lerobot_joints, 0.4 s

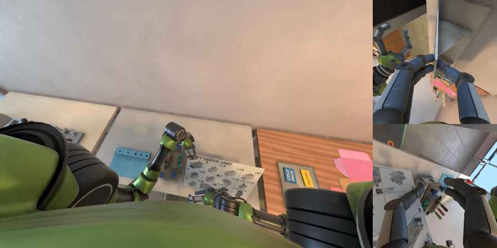R joints -85 -52 135 -17 -71 -27, 112 -30 194, -5 74 -67, -52 56 65, 37, tips 0 -28 146, 12 26 147, -12 26 146. L joints -23 -11 125 17 -93 -140, 310 -2 253, -46 -47 -75, 87 -6 -49, 0, tips 0 8 145, 12 -8 147, -12 -7 146. Torso joints 791. Base. Camera 98 10 975, 50 8 -86, 16 -99 0
{"right_j1.pos": -84.6, "right_j2.pos": -51.5, "right_j3.pos": 135.5, "right_j4.pos": -16.9, "right_j5.pos": -70.7, "right_j6.pos": -26.6, "right_grip.pos": 29, "right_thumb_x.pos": 0.0, "right_thumb_y.pos": -27.6, "right_thumb_z.pos": 145.7, "right_index_x.pos": 11.5, "right_index_y.pos": 26.1, "right_index_z.pos": 146.8, "right_middle_x.pos": -11.5, "right_middle_y.pos": 26.3, "right_middle_z.pos": 146.2, "left_j1.pos": -22.6, "left_j2.pos": -11.0, "left_j3.pos": 125.1, "left_j4.pos": 16.8, "left_j5.pos": -92.9, "left_j6.pos": -139.7, "left_grip.pos": 0, "left_thumb_x.pos": 0.0, "left_thumb_y.pos": 8.2, "left_thumb_z.pos": 145.0, "left_index_x.pos": 11.5, "left_index_y.pos": -7.6, "left_index_z.pos": 146.5, "left_middle_x.pos": -11.5, "left_middle_y.pos": -7.3, "left_middle_z.pos": 146.2, "t1.pos": 790.9, "forward.pos": 0.0, "left.pos": 0.0, "turn_left.pos": 0.0}

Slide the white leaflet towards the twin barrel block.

{"right_j1.pos": -84.6, "right_j2.pos": -51.5, "right_j3.pos": 135.5, "right_j4.pos": -16.9, "right_j5.pos": -70.7, "right_j6.pos": -26.6, "right_grip.pos": 29, "right_thumb_x.pos": 0.0, "right_thumb_y.pos": -27.8, "right_thumb_z.pos": 145.8, "right_index_x.pos": 11.5, "right_index_y.pos": 26.2, "right_index_z.pos": 146.8, "right_middle_x.pos": -11.5, "right_middle_y.pos": 26.5, "right_middle_z.pos": 146.1, "left_j1.pos": -22.6, "left_j2.pos": -11.1, "left_j3.pos": 125.0, "left_j4.pos": 16.8, "left_j5.pos": -92.8, "left_j6.pos": -139.8, "left_grip.pos": 11, "left_thumb_x.pos": 0.0, "left_thumb_y.pos": 18.2, "left_thumb_z.pos": 145.2, "left_index_x.pos": 11.5, "left_index_y.pos": -18.1, "left_index_z.pos": 146.8, "left_middle_x.pos": -11.5, "left_middle_y.pos": -16.9, "left_middle_z.pos": 146.4, "t1.pos": 790.9, "forward.pos": 0.0, "left.pos": 0.1, "turn_left.pos": 0.0}
